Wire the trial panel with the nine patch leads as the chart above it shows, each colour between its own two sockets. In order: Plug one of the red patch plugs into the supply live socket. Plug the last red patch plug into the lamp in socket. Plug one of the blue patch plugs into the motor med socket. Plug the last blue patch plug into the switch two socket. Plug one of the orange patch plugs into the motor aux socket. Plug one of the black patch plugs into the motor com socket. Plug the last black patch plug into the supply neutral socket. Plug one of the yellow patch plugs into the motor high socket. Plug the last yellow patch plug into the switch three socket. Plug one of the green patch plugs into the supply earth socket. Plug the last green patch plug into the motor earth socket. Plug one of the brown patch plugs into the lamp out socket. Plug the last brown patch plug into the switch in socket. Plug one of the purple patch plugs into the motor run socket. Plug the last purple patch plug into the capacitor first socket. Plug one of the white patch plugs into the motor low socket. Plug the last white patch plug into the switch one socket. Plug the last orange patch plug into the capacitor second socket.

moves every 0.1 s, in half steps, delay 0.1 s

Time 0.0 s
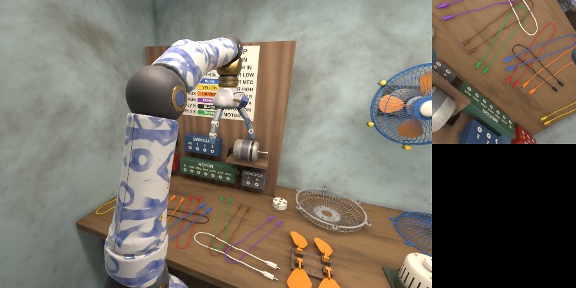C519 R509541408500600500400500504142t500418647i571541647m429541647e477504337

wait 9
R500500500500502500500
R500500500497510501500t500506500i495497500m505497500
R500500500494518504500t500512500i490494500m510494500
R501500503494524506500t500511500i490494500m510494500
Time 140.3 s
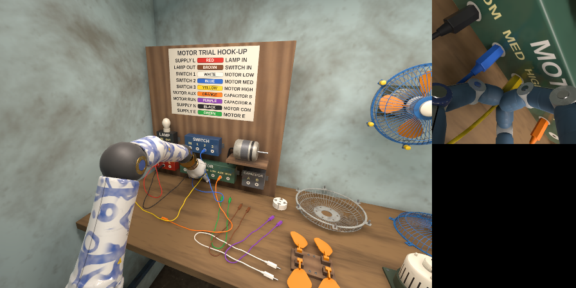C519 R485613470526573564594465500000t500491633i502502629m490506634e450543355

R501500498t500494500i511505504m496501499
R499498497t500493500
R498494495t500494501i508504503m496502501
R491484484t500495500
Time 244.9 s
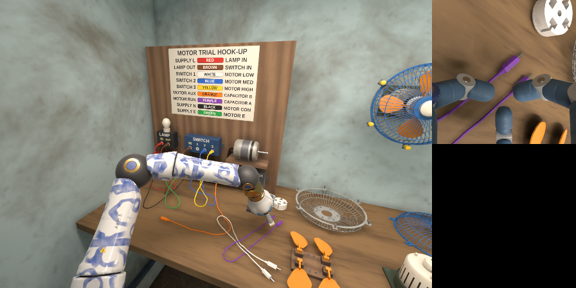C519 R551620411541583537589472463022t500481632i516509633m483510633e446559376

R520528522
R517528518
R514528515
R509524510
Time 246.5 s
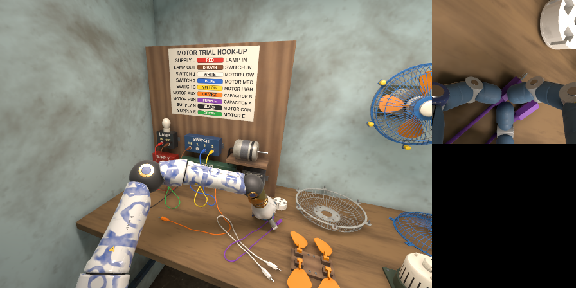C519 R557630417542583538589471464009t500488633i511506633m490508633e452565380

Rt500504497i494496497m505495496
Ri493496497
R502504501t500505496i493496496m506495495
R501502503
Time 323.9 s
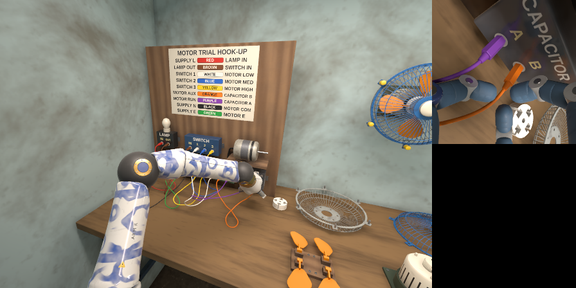C519 R544611442534565568592462491017t500483633i513508633m486508633e455551362

R475464432492500504500t500493500i507504500m493504500
R473456425488500504500t500488501i512507500m489507500
R471448425485502507500t500489501m490506500
R473440425484502509500t500493500i507504500m493504500
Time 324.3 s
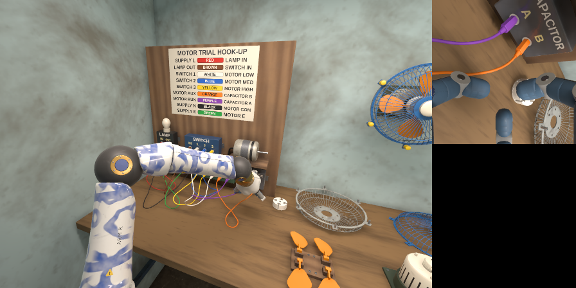C519 R539604429532569565593463493030t500476633i519511633m481511633e449544351

R473434425482500509500t500498499
R474432428480500508500
R473430431480500510500
R474428434480500510500
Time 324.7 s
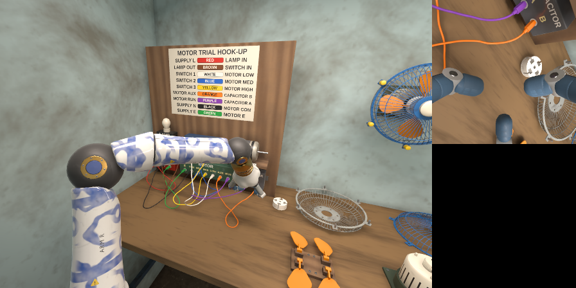C519 R533590411527579555595469497044t500470633i526515633m474515633e443539341

R476432439482502509500
R478438446482502509500
R483444452484500509500
R486452459487500508500
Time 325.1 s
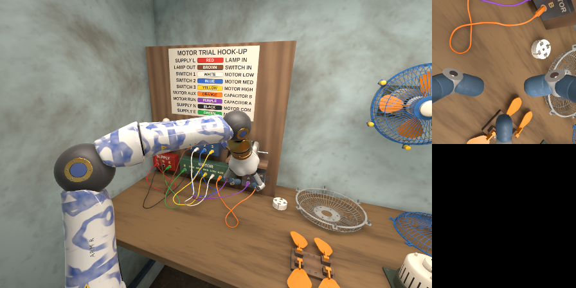C519 R528576398523587544597475500045t500470633i526515633m474515633e441538338

R488458466489500507500
R489466475490500505500e506500502
R495480484
hold
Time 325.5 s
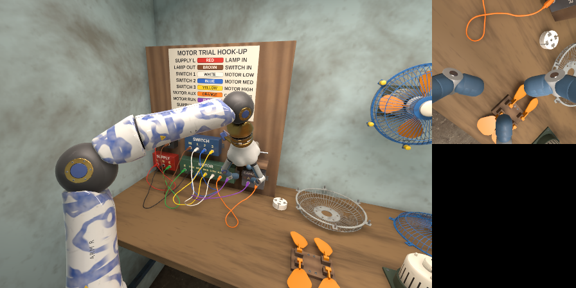C519 R525568392519591538598479502045t500470633i526515633m474515633e443537336

hold
hold
hold
hold
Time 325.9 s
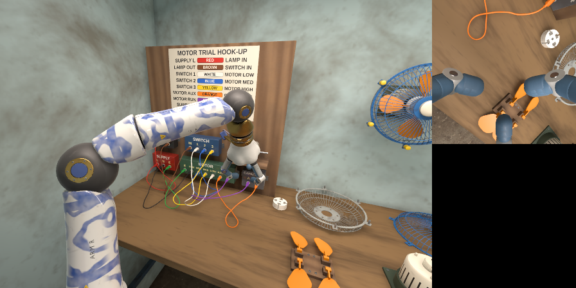C519 R525568391519591538598479502045t500470633i526515633m474515633e443537336

hold
hold
hold
hold
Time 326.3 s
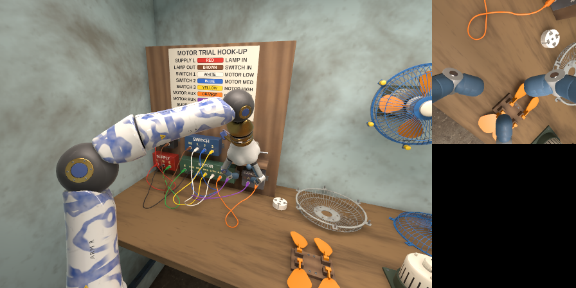C519 R525568391519591538598479502045t500470633i526515633m474515633e443537336

done
